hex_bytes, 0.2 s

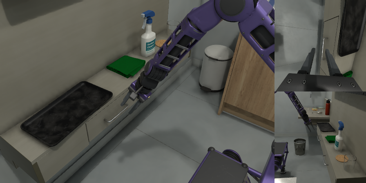R -43 689 769, -44 88 18, -70 -46 54, 36. Camera 828, 0 62 79, 100 0 0

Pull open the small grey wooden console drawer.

7CA84F9337777147C98C4
